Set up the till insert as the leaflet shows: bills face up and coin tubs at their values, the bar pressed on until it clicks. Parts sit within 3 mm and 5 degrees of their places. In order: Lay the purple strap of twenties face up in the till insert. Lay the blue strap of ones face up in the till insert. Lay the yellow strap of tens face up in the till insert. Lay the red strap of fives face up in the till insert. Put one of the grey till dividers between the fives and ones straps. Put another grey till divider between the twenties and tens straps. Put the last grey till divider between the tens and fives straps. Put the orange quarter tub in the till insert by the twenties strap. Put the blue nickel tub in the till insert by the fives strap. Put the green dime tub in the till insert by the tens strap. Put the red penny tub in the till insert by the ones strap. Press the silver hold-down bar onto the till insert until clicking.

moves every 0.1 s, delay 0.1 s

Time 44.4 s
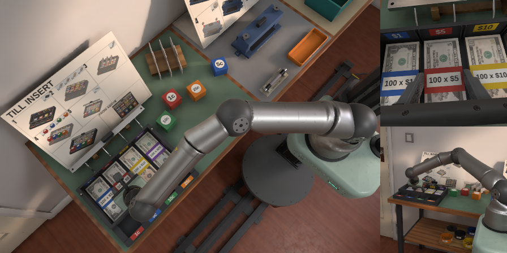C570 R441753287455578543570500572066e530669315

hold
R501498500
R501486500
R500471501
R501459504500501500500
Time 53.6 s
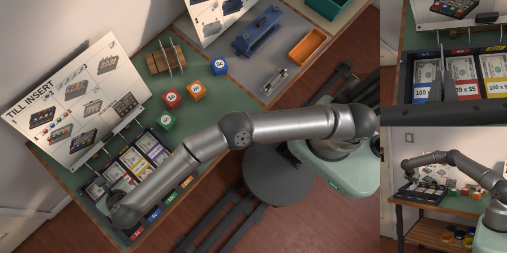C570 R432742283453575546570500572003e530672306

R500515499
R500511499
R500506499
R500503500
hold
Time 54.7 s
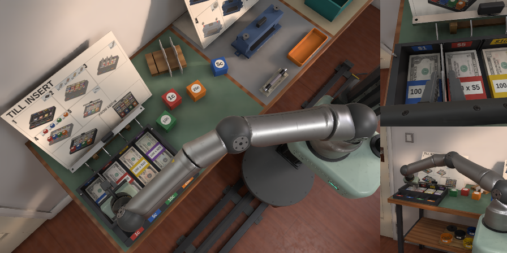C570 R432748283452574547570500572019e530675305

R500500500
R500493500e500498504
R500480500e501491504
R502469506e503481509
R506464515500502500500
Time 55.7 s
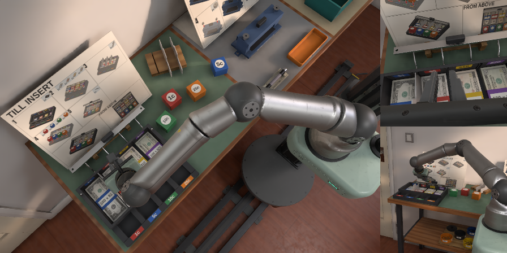C570 R441732305455573551575501566019e535655325

R519500551500506499500e512482533
R519500551500506500500e513483531
R520501551500506500500e514484529
R520501550500506499500e515485528
R519500550500505499500e516486527
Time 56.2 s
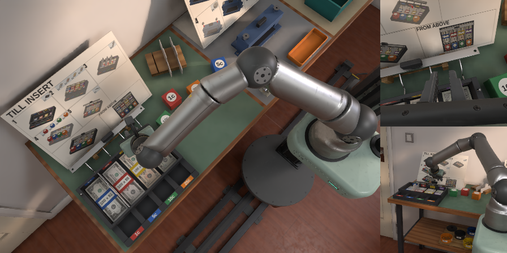C570 R452733333461574555582500557019e542646342

R519500551500505500500e517487526
R520500550500506500500e517489524
R520500550500506500503e517489523
R520501551500506500500e517490522
R520500551500506499500e517492521
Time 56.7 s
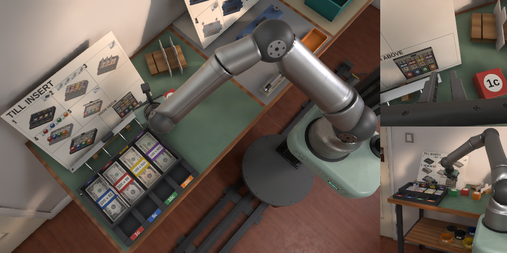C570 R463733361467573559588501548022e552639355

R519501550500505499500e517493521
R519500550500505500500e517494520
R520500550500506500500e517495519
R519500550500506500500e516496518
R518501551500505500500e515498518
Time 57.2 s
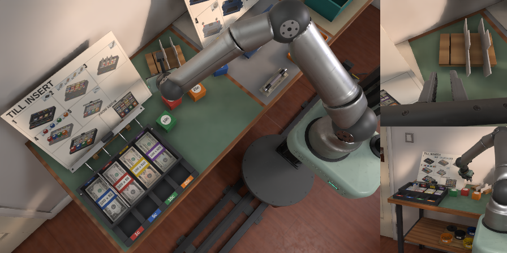C570 R474733389473574562592500539022e561636366

R513503552500505500500e512503518
R506504552500504500500e507509518
R500505544500503500503e503511516
R495505533e499513513
R493503519
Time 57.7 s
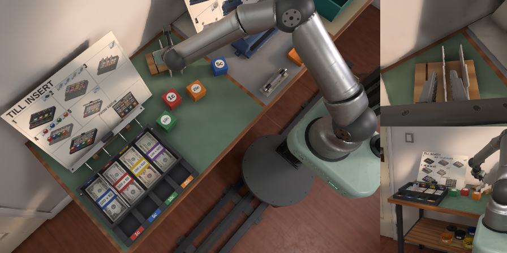C570 R477735412478574564594500533025e565639374

R497502507
hold
hold
hold
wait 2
R499507502500501500500
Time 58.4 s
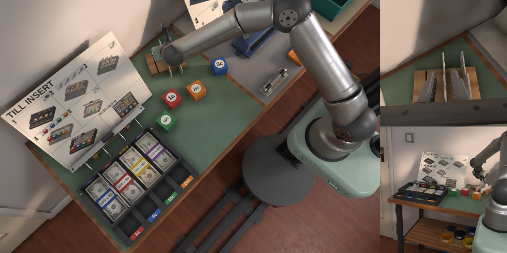C570 R476736416478574564594500533025e564642376

R498515503
R498521503
R499521502
R499518501
R499512501
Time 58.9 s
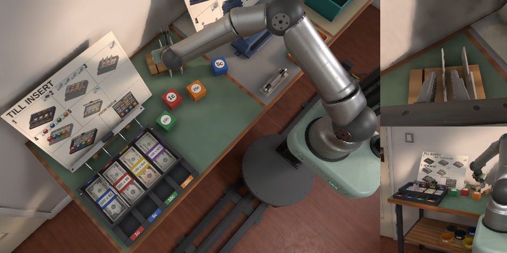C570 R475745417478574564595500532025e560648377

R500506500
hold
hold
R500500500500500500476
hold
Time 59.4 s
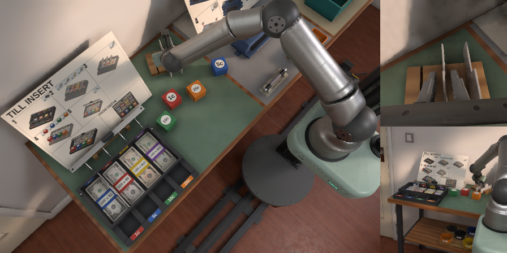C570 R475747417478574564595500532025e559648377

hold
hold
R500498500
R500487500e505494501
R501474500e509487500
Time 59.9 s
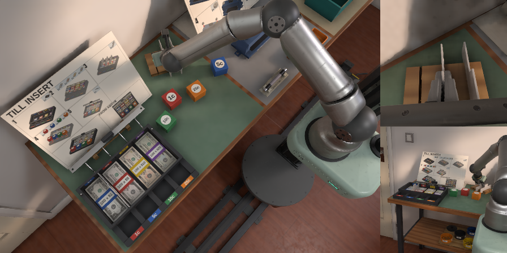C570 R475746417478574564595500532003e560647377

R501463501e512481496
R501458497e513478493
R507468483e513476490
R512482467500499500500e510477486
R507494455500497500500e503482484
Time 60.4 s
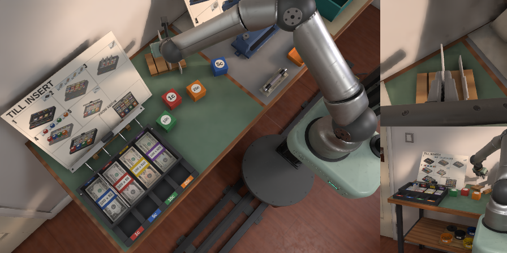C570 R477728412478574564595501532003e567635372

R499499449500495499500e497489483
R493501448500493499500e493493483
R491502448500493500500e491496483
R489501448500493500500e490498483
R489501448500493500500e489499483
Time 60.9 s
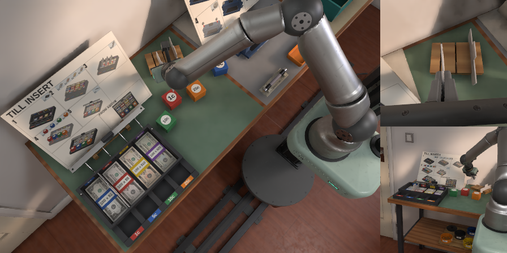C570 R475728384471574561590500543003e563632363

R489500448500493500500e488500483
R489501448500493500500e488501483
R489501448500492500500e487503482
R489501448500492500500e487504482
R489501448499493500500e486505481
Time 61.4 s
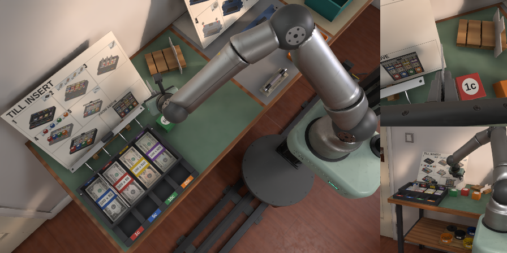C570 R469728355463573557583500555003e556632353

R488501448499493500500e486506480
R489501448500493500500e486507479
R489501447500493500500e486508479
R489501448500492500500e486509479
R490501451500493500500e487509479
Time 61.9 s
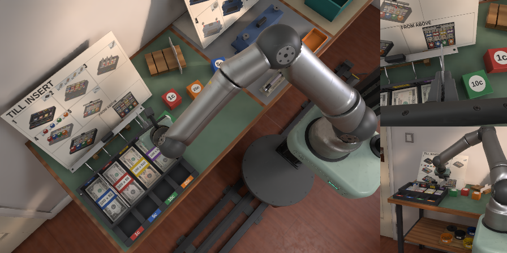C570 R463729326456574551575500566003e548637341

R492500461500495501500e490507482
R495500473500496501500e493505488
R498500487e497503494
R499500496500499500500
hold
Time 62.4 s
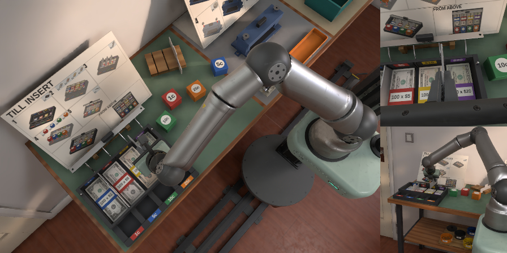C570 R460729311451573547570500571003e545639336

hold
R500506500499500498500
R500512500497500497500
R499515501496500497500
R499513501497500497500
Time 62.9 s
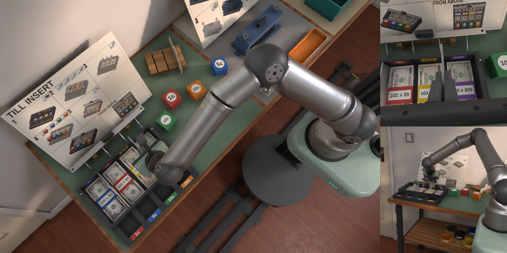C570 R459733311454577545570501572003e544641337

R499511501
R500509500499500499500
R500507500
R499507501500500500500
R499507501501500501500
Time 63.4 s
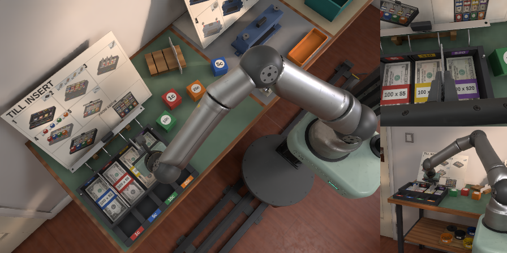C570 R459738311456578543570500571003e542644337

R500507500
R501510499502500503500
R501514499504500504500e494509495
R501516499
R500515499501500501500
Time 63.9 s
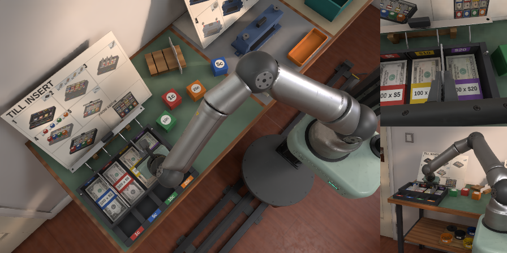C570 R459744311452574547570500571003e540647335

R500511499
R500506499
R500502500
R500501500
hold
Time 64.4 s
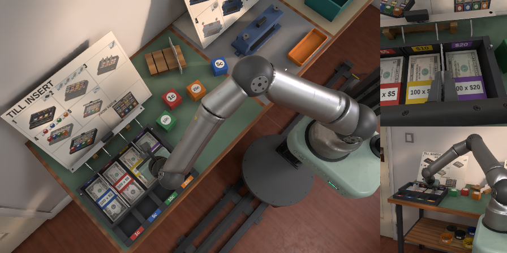C570 R460748311452574547570500571003e539649334

hold
R499500500500500500516
hold
hold
hold
R501498500
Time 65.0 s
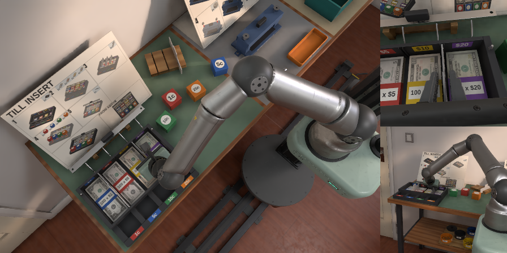C570 R459748311452574547570500571019e539649334

R501488500
R500475501
R502466508500501500500e513480508
R504466518500502500500e516479513
R508479533500504500500e516482517
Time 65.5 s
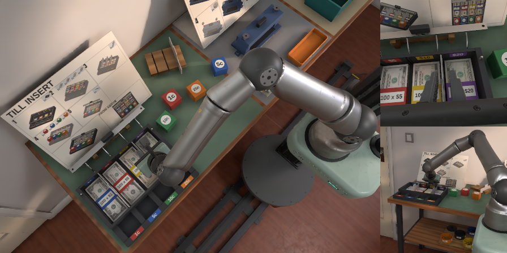C570 R460736313452574547571500571019e542643336

R511493544500506500500e514487521
R511501550500506500500e513491523
R511502550500506500500e513492522
R513502550500507500500e513493521
R513501551500507500500e514494521
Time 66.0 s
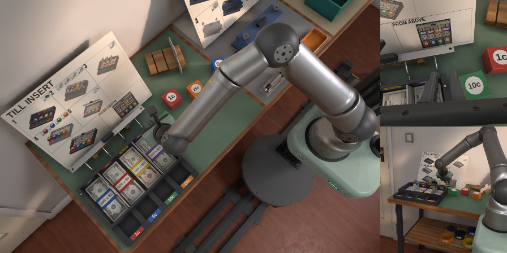C570 R467733341458574553579501562019e552635349

R512501551500506500500e514495520
R512501550500506499500e513496519
R512501550500506499500e513497518
R512501550500506500503e513498518
R512501550500507500500e512499518
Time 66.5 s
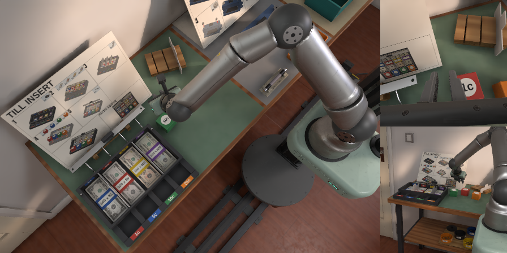C570 R474734369465574557585500552022e560633360

R512502550500507500500e511500517
R512502550500506500500e511500517
R512501549500506500500e511501517
R513502550500506500500e511503516
R513502550500506500500e510504516
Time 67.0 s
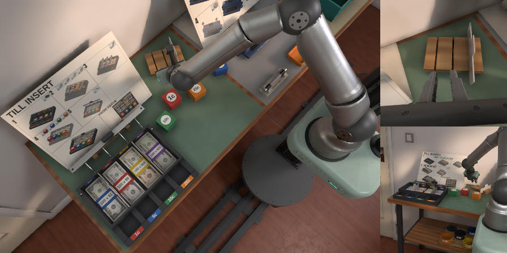C570 R480735396472574561591500541022e566634369

R512500549500506500500e509505516
R511501546500506500503e508506515
R509501537501505500500e506506512
R506501525501503500500
R503500512500502500500
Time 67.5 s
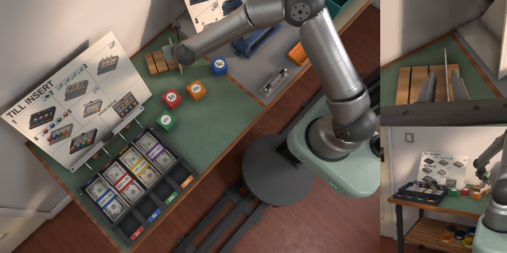C570 R486736418478574564595500532025e570636376

hold
hold
R500500500
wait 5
R501501500
hold
hold
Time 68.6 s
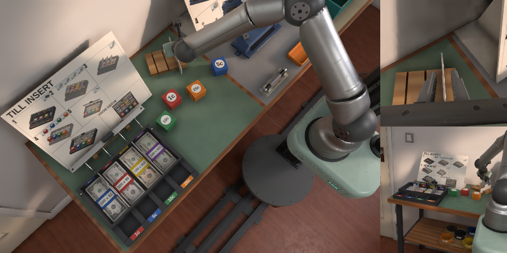C570 R486736419479574564595500532025e570637376

hold
R498507501500499500500
R497515502500498501500
R497520503
R499521502
R499518501
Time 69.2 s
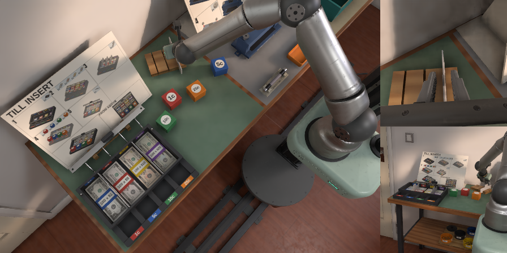C570 R485742420477574563594501533025e567641378

R500513500
R500506500
Re501503503
hold
hold
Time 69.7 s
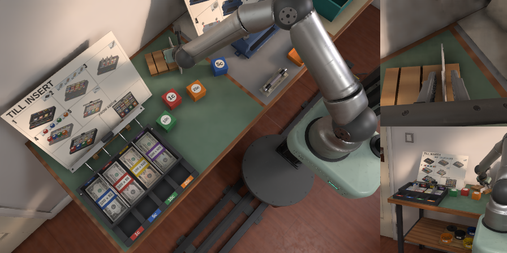C570 R485747420477574563594501533025e566643379

hold
R500500500500500500476
R500500500
hold
hold
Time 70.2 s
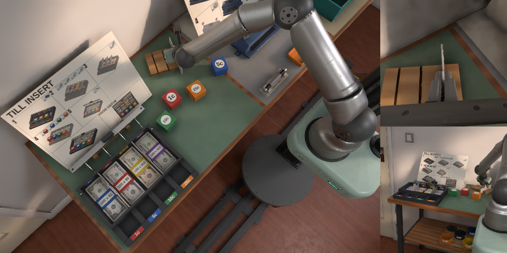C570 R485747420477574563594501533003e566643379

R500493500
R500481500
R500468500
R500458500e515478493
R504462491e515477491
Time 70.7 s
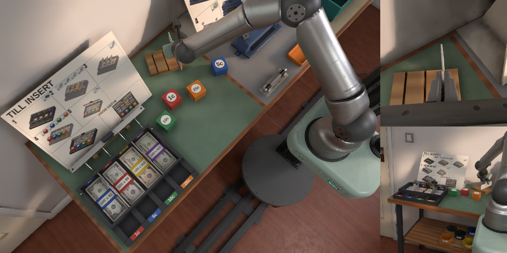C570 R485734420477574563594501533003e571636376

R510476474500499499500e512477486
R507489459500498499500e505482483
R498496452500497500500e496489483
R489501450500496500500e490495484
R484502449500495500500e486500484
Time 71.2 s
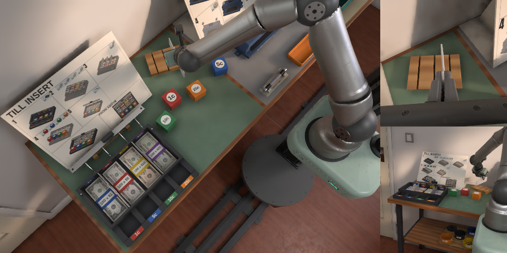C570 R486727399474574562593500538003e572628368

R481501450500494500500e485502485
R481501451500494500500e484503485
R481501451500494500500e483504484
R480501450500494500500e483506484
R481500451500494500500e483507483
